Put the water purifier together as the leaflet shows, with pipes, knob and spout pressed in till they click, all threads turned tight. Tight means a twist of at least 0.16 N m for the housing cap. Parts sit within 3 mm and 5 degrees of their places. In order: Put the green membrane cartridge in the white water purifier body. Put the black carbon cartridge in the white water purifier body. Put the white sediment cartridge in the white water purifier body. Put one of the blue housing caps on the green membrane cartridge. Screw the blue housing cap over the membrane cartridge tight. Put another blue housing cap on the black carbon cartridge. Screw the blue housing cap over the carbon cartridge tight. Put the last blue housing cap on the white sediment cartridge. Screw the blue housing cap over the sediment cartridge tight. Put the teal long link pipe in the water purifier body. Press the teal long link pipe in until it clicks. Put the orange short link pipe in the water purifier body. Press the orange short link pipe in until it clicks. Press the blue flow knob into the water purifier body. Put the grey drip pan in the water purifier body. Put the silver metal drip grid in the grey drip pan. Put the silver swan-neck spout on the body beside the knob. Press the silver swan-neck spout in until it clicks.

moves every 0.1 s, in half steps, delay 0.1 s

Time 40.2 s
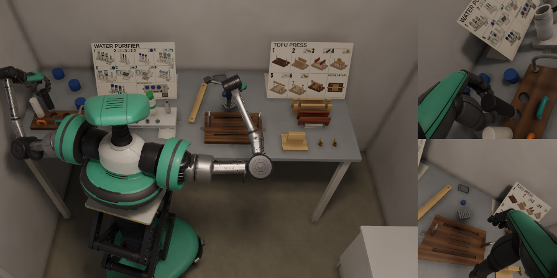C554 R529802528500600500528500596096t515488623i521606624m504606625r487607622l472604602e551793434 L308828564500600500443500418028t515476624i524433626m506433625r490460561l479460555e309833482

L587400504501530498500r500499497l500499498
L609422506501528498500
L624448507498526499500i498516495r500499498l500499498
L632466505498524499500
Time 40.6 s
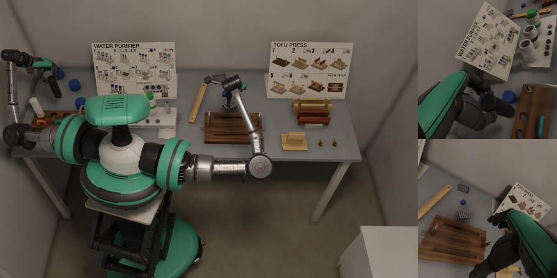C554 R529803528500600500528500596096t515488623i521606624m504606625r487607622l472604602e551793434 L327809565500600500428500431028t515475624i524433626m506433625r490459558l478459553e305819489

L639480505501524498500
L641486505501522498500r500499499l500499499
L641486505501522498500
L641486505501522496500
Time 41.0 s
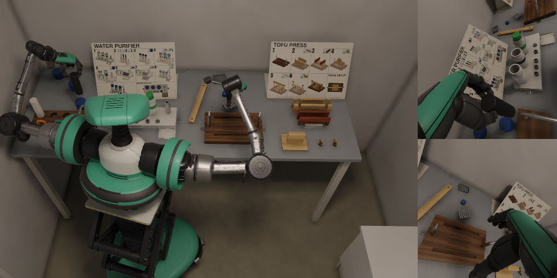C554 R529803528500600500528500596096t515488623i521606624m504606625r487607622l472604602e551793434 L354805565499600499418498443028t515476624i524433626m506433625r490458557l478458551e303808493

L641488505501522496500r500499499
L641488505501522496500e525372527
L641488505501524496500e543374536
L642492506501526496500e559390547
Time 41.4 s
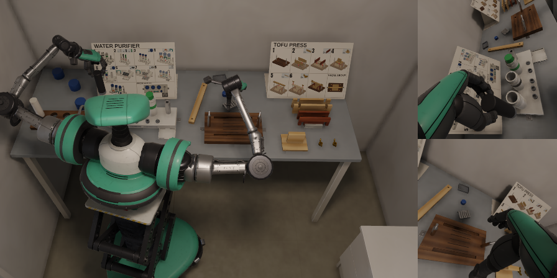C554 R529803528500600500528500596096t515488623i521606624m504606625r487607622l472604602e551793434 L382802566499600499410499457028t515476624i524433626m506433625r490457556l478458551e306783498

L636504506501526496500
L630524504501526496500
L601528504501520496500
L553518504
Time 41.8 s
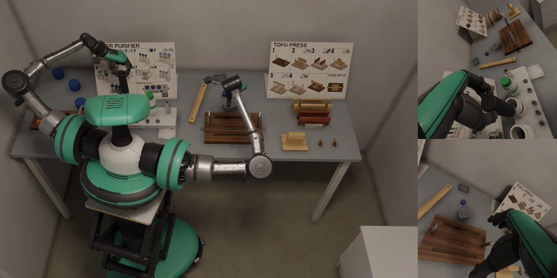C554 R529803528500600500528500596096t515488623i521606624m504606625r487607622l472604602e551793434 L408805566499600499403498474028t515476624i524433626m506433625r490457556l478458551e319763508

hold
hold
hold
hold
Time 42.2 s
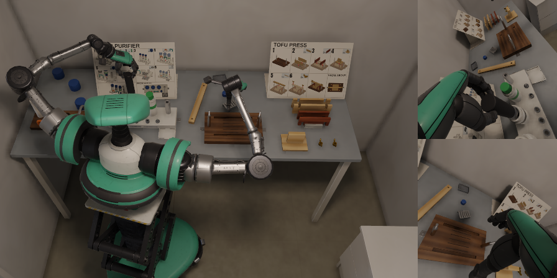C554 R529803528500600500528500596096t515488623i521606624m504606625r487607622l472604602e551793434 L412806567500600499403500476028t515476624i524433626m506433625r490457556l478458551e323761511

hold
L499514502498500499500
L499530504
L497534503498500499500
